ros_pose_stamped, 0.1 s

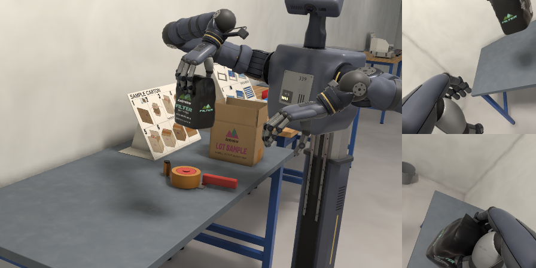R 490 -68 1193, 0 0 -100, 100 5 0, 52, tips 16 11 125, 21 78 126, 4 78 126, -13 81 122, -28 81 109. L 486 274 1112, 19 -17 -97, -74 62 -25, 63, tips 15 -8 124, 21 -86 125, 4 -86 125, -12 -87 122, -28 -88 109. Base. Camera 1378 1016 1446, -62 -74 -27, -77 63 7
right_pose: {position: {x: 0.4905, y: -0.0676, z: 1.1933}, orientation: {x: -0.688, y: -0.725, z: 0.003, w: 0.000}}
right_gripper: {position: 0.0518}
right_thumb: {thumb_x: 0.0162, thumb_y: 0.0113, thumb_z: 0.1248}
right_index: {index_x: 0.0208, index_y: 0.0780, index_z: 0.1260}
right_middle: {middle_x: 0.0039, middle_y: 0.0781, middle_z: 0.1263}
right_ring: {ring_x: -0.0128, ring_y: 0.0809, ring_z: 0.1216}
right_little: {little_x: -0.0282, little_y: 0.0813, little_z: 0.1090}
left_pose: {position: {x: 0.4855, y: 0.2737, z: 1.1121}, orientation: {x: -0.417, y: 0.900, z: -0.117, w: 0.052}}
left_gripper: {position: 0.0627}
left_thumb: {thumb_x: 0.0150, thumb_y: -0.0080, thumb_z: 0.1243}
left_index: {index_x: 0.0212, index_y: -0.0859, index_z: 0.1255}
left_middle: {middle_x: 0.0042, middle_y: -0.0856, middle_z: 0.1254}
left_ring: {ring_x: -0.0122, ring_y: -0.0867, ring_z: 0.1218}
left_little: {little_x: -0.0277, little_y: -0.0883, little_z: 0.1091}
base: {forward: 0.0000, left: 0.0000, turn_left: 0.000}

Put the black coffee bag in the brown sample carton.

right_pose: {position: {x: 0.4863, y: -0.0698, z: 1.1962}, orientation: {x: -0.689, y: -0.725, z: 0.001, w: -0.001}}
right_gripper: {position: 0.0364}
right_thumb: {thumb_x: 0.0162, thumb_y: 0.0282, thumb_z: 0.1228}
right_index: {index_x: 0.0208, index_y: 0.0690, index_z: 0.1240}
right_middle: {middle_x: 0.0045, middle_y: 0.0722, middle_z: 0.1252}
right_ring: {ring_x: -0.0127, ring_y: 0.0797, ring_z: 0.1215}
right_little: {little_x: -0.0278, little_y: 0.0803, little_z: 0.1091}
left_pose: {position: {x: 0.4821, y: 0.2721, z: 1.1139}, orientation: {x: -0.417, y: 0.900, z: -0.117, w: 0.054}}
left_gripper: {position: 0.0621}
left_thumb: {thumb_x: 0.0153, thumb_y: -0.0077, thumb_z: 0.1244}
left_index: {index_x: 0.0212, index_y: -0.0861, index_z: 0.1255}
left_ring: {ring_x: -0.0122, ring_y: -0.0870, ring_z: 0.1217}
left_little: {little_x: -0.0277, little_y: -0.0881, little_z: 0.1093}
base: {forward: -0.0265, left: 0.0009, turn_left: -0.067}
